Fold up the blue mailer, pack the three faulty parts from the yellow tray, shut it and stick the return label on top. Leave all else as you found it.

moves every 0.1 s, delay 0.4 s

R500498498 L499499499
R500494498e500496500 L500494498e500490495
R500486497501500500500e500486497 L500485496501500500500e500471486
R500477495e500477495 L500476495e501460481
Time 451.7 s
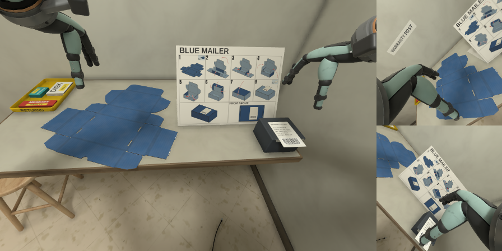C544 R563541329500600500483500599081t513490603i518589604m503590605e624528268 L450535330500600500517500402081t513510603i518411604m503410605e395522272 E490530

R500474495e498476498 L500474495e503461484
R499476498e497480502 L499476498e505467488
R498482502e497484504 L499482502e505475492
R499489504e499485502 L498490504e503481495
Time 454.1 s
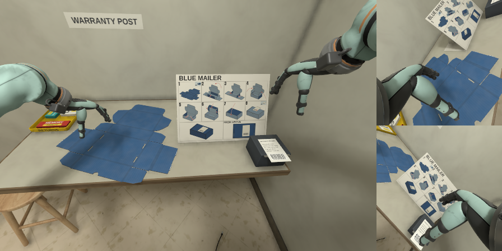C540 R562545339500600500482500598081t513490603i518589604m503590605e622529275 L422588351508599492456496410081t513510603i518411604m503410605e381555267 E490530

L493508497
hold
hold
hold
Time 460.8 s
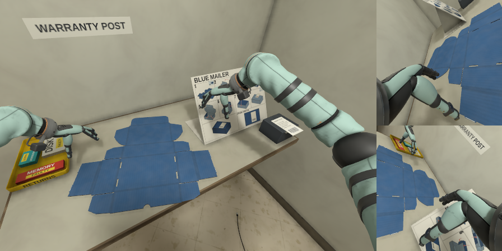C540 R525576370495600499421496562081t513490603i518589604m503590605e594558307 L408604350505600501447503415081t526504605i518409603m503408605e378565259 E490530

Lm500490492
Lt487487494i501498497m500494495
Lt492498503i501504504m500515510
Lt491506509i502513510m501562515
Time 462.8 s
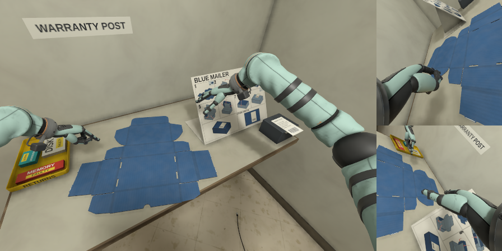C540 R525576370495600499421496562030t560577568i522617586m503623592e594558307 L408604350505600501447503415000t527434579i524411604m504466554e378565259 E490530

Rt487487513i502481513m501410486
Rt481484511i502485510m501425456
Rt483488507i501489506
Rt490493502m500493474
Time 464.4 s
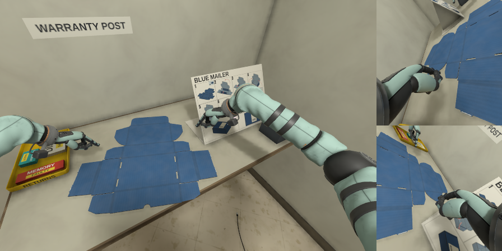C540 R522603369495600499421497562000t528565579i524590604m504533554e593573304 L405613350505600501446503416000t527434579i524411604m504466554e378570258 E490530

L500500499
hold
hold
L501498499
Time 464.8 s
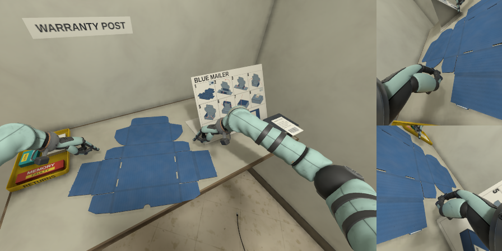C540 R521618369495600499422497562000t528565579i524589604m504533554e592581302 L403618349505600501446503416000t527434579i524411604m504466554e379572258 E490530

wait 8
R498505498 L502505499
R496511498 L504511500
R496513499 L504513500
R497512499 L503512499
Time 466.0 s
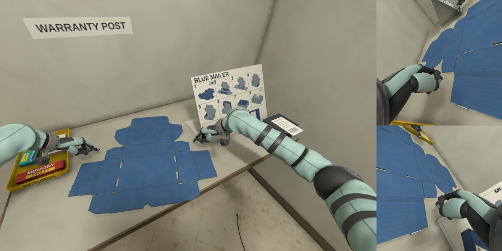C540 R521618369495600499422497562000t528565579i524589604m504533554e592581302 L403618349505600501446503416000t527434579i524411604m504466554e379572258 E490530

R498509499 L502509499
R499506498 L502507499
R500505498 L502505499
R500503499i501503498 L501503499
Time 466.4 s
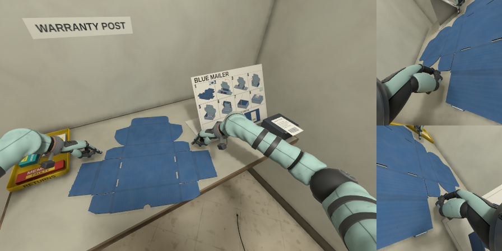C540 R519624368495600499422497562000t528565579i524589604m504533554e590584301 L405624349505600501446503416000t527434579i524411604m504466554e380575258 E490530

L501503499i501497498
R500502500i501503498 Li501497498
Ri501503497 Li502497497
hold
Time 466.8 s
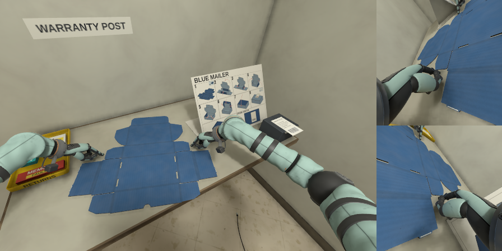C539 R519626369495600500422496563000t528565579i524590604m504533554e589585301 L405626350505600501447504416000t527434579i523410604m504466554e381577259 E490530

L502501500
R497498499i501502497 L507497500i502498497
R494495497i501500498 L511494500
R495494497i501501498 L509494500i501497498
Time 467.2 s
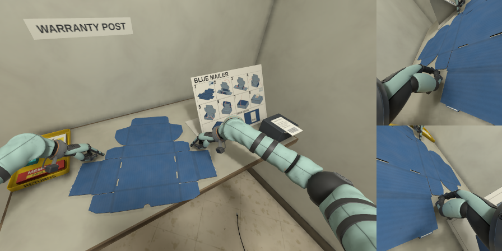C539 R519626369494600500422496563000t528565579i524592602m504533554e589586301 L405626350506600502447504416000t527434579i524408602m504466554e381577259 E490530

R497495497 L506495499500501500500i503494497
R498492497 L504491498
R498487498i504507498 L503487499
R496483498i504508498 L505484500i505492497
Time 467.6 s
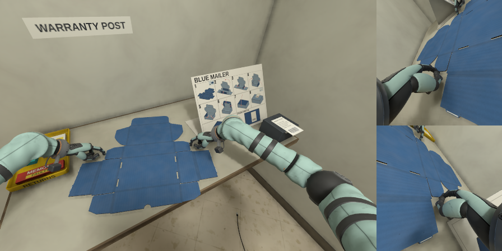C540 R517625368495600499422497563000t528565579i522587601m504533554e589585301 L408625350505600501447503415000t527434579i522411601m504466554e381576258 E490530

R494482498i505508498 L507482500i505495500
R491482497i505507499 L510481501i506491498
R489483497i505508499 L512482501i505495500
R488487497 L512487501
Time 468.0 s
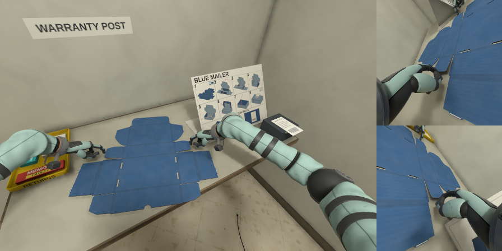C540 R517621368495600500422497563000t528565579i522587601m504533554e589583302 L408621350505600501447503416000t527434579i522410600m504466554e380574259 E490530

R491492498i505507499 L510492501
R502500500 L499500500i505496498
R513508502i505506498 L487508498
R518510503i503507497 L481510497
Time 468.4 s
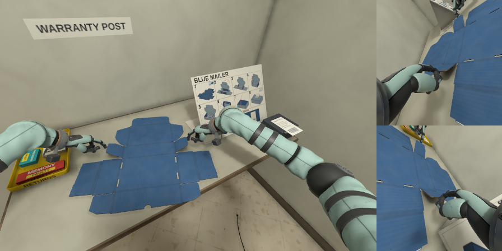C539 R513614368495600500423496563000t528565579i523588602m504533554e587580305 L412614351505600501447504416000t527434579i524409602m504466554e380571261 E490530

R519508502 L481507496
R513503500i498499500 L489503496i497501501
Ri496496502 Li496502502
R501499499 L500498498
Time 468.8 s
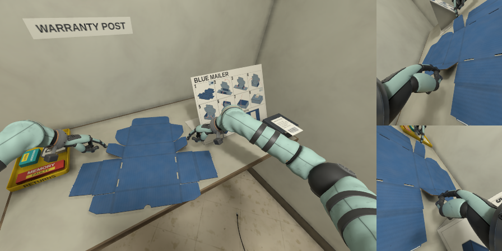C540 R517616368495600499422496563000t528565579i528595601m504533554e590581303 L408616350505600501446503416000t527434579i528405600m504466554e380572259 E490530

Li498502501
hold
Ri500499500
R500503497 L502503499
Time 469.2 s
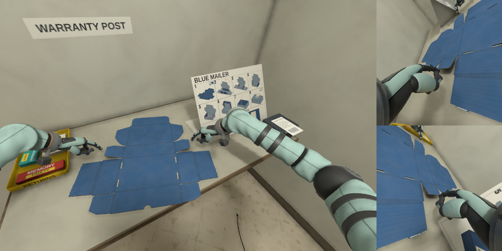C540 R520618369495600499422496562000t528565579i525594601m504533554e591581302 L405618349505600501446503416000t527434579i525406602m504466554e379573258 E490530

R500512495 L505512499
R499516495 L506516499
R498514497500501501500 L505514499501500499500
R496509498500501503500 L505509499501500497500
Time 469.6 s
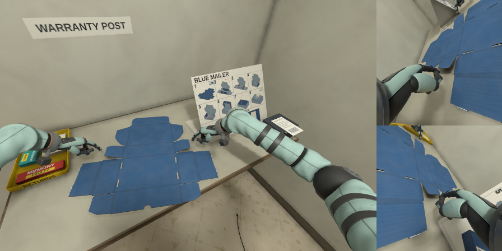C540 R520619368495600499422497562000t528565579i524592602m504533554e591581302 L405619349505600501446503416000t527434579i524408602m504466554e379573258 E490530

R493503498499500504500 L508503500501500497500
R492497497499500504500 L509497500501500497500
R492493497500500503500 L509493500500500497500
R492490498 L509490500500500498500
